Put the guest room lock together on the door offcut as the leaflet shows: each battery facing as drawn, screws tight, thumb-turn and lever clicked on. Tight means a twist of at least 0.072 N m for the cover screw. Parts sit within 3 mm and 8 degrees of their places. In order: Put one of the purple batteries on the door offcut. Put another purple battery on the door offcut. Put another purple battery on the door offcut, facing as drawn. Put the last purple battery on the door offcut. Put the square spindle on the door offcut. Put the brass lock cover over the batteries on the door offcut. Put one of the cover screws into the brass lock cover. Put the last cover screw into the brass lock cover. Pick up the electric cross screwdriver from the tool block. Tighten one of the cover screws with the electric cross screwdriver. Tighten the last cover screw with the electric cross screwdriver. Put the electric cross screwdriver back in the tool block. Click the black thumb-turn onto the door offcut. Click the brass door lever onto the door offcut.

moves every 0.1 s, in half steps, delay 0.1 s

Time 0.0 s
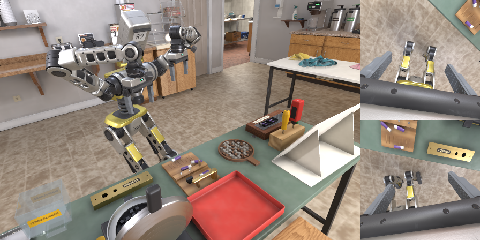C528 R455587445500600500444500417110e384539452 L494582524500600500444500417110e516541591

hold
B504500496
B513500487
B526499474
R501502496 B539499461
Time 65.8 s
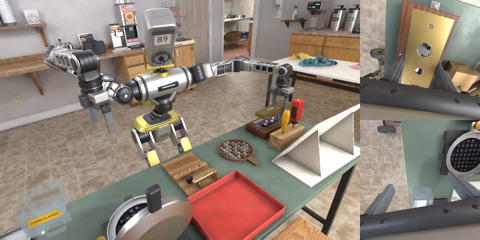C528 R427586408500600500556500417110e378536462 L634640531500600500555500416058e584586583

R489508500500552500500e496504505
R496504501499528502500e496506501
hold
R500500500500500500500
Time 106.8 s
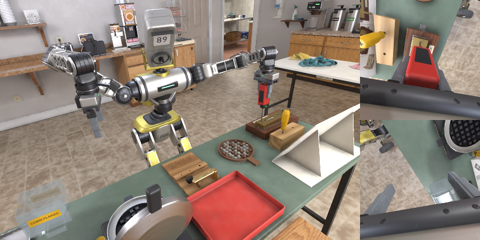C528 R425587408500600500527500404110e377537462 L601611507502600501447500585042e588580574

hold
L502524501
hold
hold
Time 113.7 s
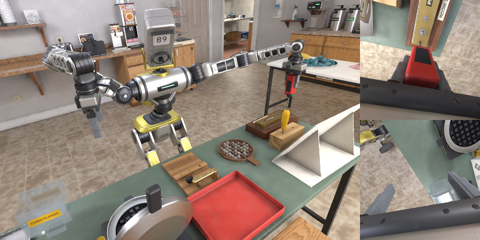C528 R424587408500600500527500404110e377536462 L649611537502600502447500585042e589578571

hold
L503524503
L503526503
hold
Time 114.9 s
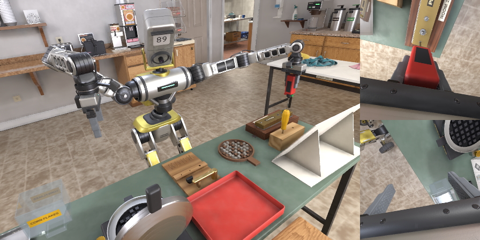C528 R424587408500600500527500404110e377536462 L649612537502600501445500584042e589578571

hold
L502508501
L503492499
L498476482
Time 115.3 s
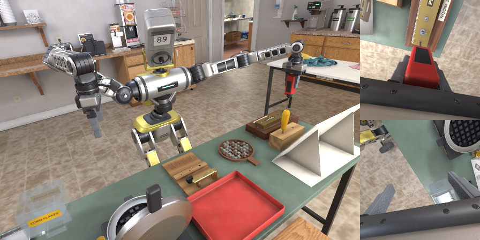C528 R425587408500600500526500404110e377536462 L649612537501600501445500584042e589578571

L487460457
L476452417
L466454384
L470488386
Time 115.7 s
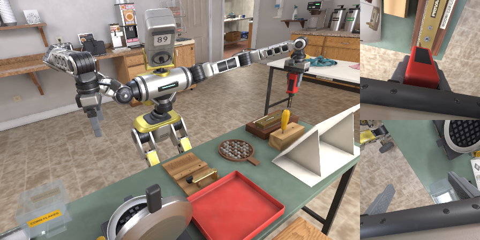C528 R425587408500600500526500404110e377536462 L645605522502600502447499585042e590574562

L472500386
L470502386500502500500e499482432
L471508390
L479516416
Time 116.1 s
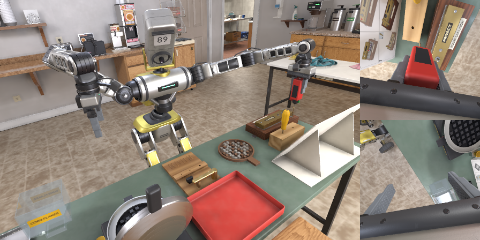C528 R425587408500600500527500404110e377536462 L638607495501600502448499585042e591570547

L485520446
L492512474
hold
hold
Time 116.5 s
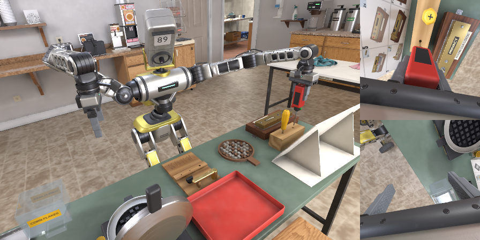C528 R425587408500600500527500404110e377536462 L637609490501600502448499585042e590571542

hold
hold
hold
L499498502
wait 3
L497508501497498501500
L497522503
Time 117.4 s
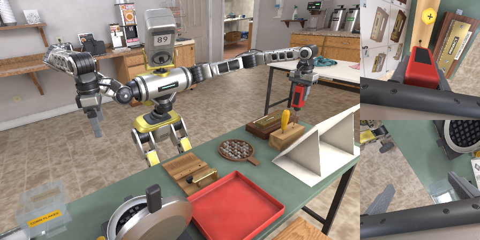C528 R425587408500600500527500404110e377536462 L637609490501600501448499585042e591572543

L499534502
L500540500
L500552500
L500560500
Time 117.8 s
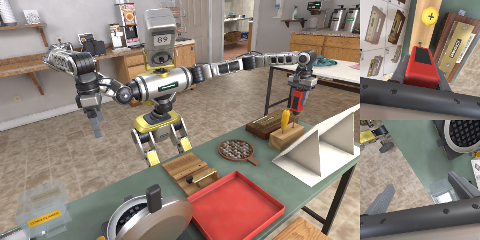C528 R425587408500600500527500404110e377536462 L637618490501600501447500585042e592576545

L500550500
L500534500500500500520
L499516502
hold
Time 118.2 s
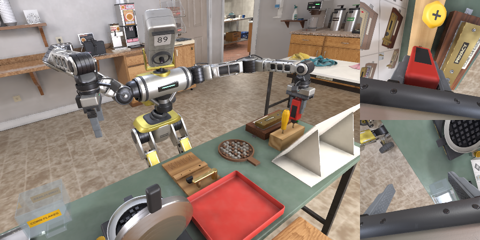C528 R425587408500600500527500404110e377536462 L637628490501600500447500585059e592579547

hold
hold
hold
L500476500
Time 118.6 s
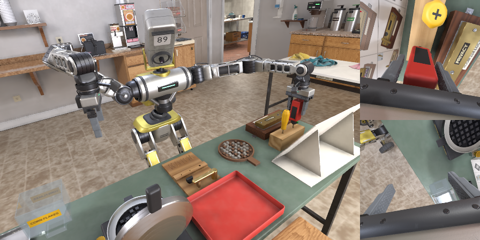C528 R425587408500600500527500404110e377536462 L637628490501600501447500585062e592579547

L501450498e496476492
L499432497e496470488
L494426498e493468489
L473434486
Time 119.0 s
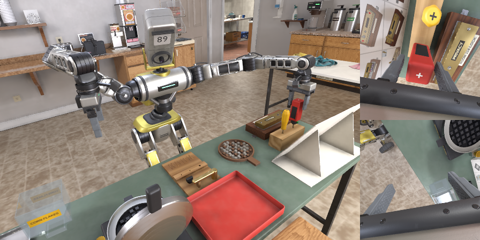C528 R425587408500600500527500404110e377536462 L636617490501600500447500585062e591573545

L444450472
L414474455
L396494447500498500464
L388506444e498496493
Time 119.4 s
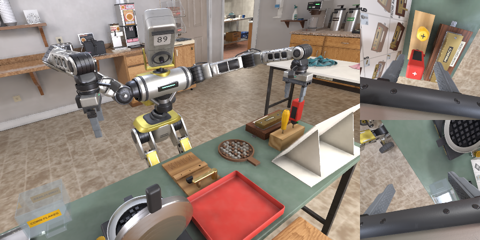C528 R425587408500600500527500404110e377536462 L622608482501600501447500585062e591571545

L387510441499500502500e496492482
L385512441e496494469
L387516441e494494462
L387518441e491494452
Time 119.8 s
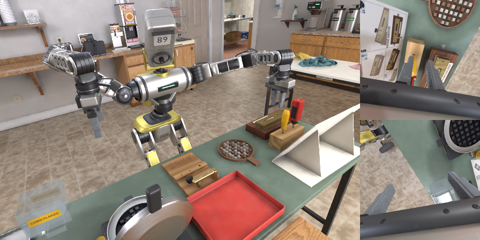C528 R425587408500600500527500404110e377536462 L597610470501600500447500585026e590569539

L387522441e488494445
L389522442e483494439
L391524443e479496433
L389526442e473498427
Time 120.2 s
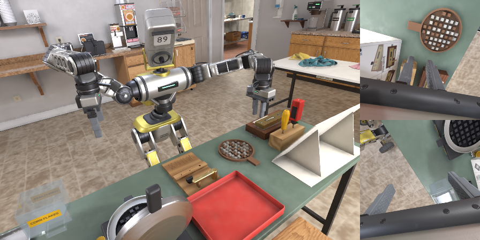C528 R425587408500600500527500404110e377536462 L573614457501600501447500585026e586568525

L388528444499500502500e467500425
L390530445e459500422
L393532443
L393534443
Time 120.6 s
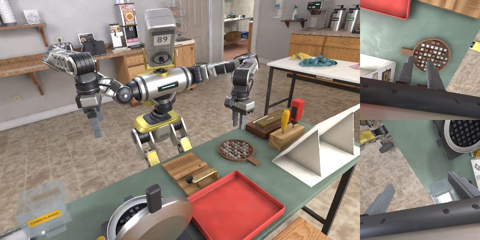C528 R425587408500600500527500404110e377536462 L545622443501600501447500584026e577568507

L393536443
L395540444497498501500e434514428
L396546447e426516432
L400552448e419526434
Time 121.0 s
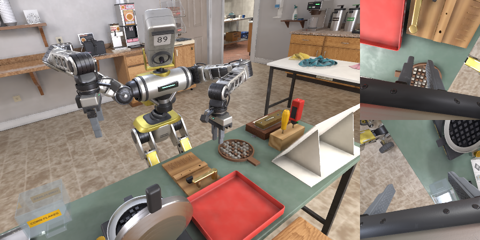C528 R425587408500600500527500404110e377536462 L525629432500600500446500584026e562572491

L401558449e417536441
L409568451e416544449
L422578458e416550456
L449576471e440548473
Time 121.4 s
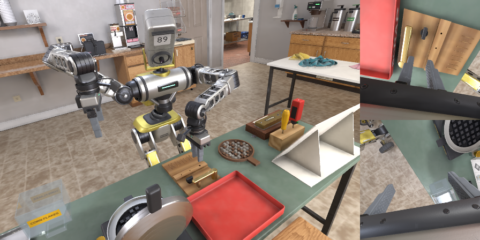C528 R425587408500600500527500404110e377536462 L504643422500600500446500584026e543581479

L474562484e467538486
L492536493e489522496
Le498504499
hold
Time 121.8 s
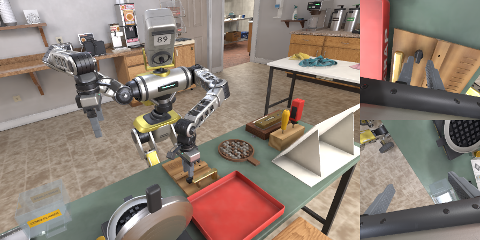C528 R425587408500600500527500404110e377536462 L498654419500600500446500584026e538587477

hold
hold
hold
L503500499
hold
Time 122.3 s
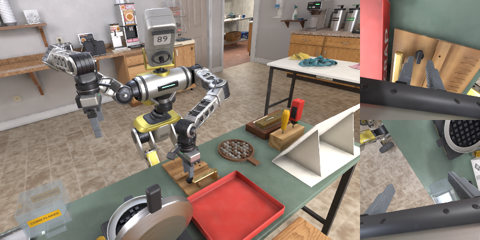C528 R425587408500600500527500404110e377536462 L498654418500600500446500584026e538586477

hold
hold
L500516500502502501500
L502532501502504501500
L500536500
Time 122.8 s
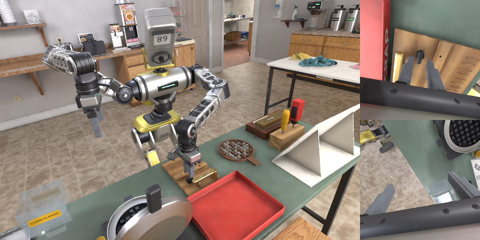C528 R425587408500600500527500404110e377536462 L498656418500600500447500585026e538589477

L500528500
L500516500
hold
hold
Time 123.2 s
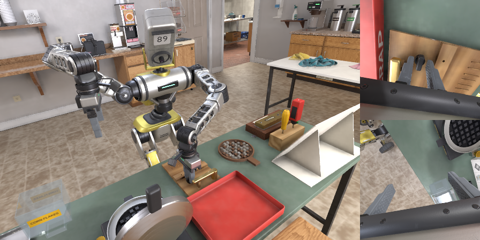C528 R425587408500600500527500404110e377536462 L498661418500600501447499585026e537591477

L500500500500500500474
hold
hold
hold
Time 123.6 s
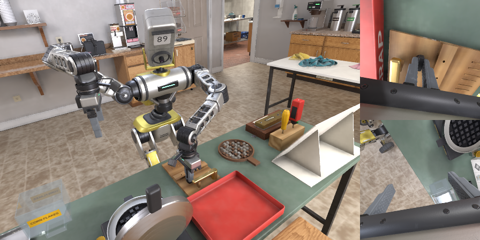C528 R425587408500600500527500404110e377536462 L498661418500600501447499585010e537591477

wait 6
L511484510
L527466524
Re500502500 L556460545e579462530
L581466564e601460546
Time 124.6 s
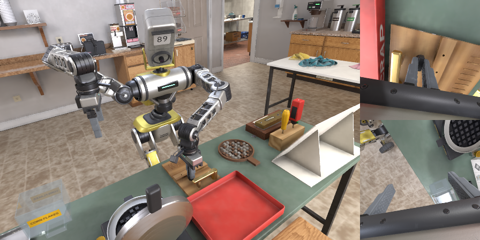C528 R425587408500600500527500404110e377536462 L503657422500600500447500585010e547586480

L592470575e606466560
L594474577e600472571
L596478578e591476579
L596480578
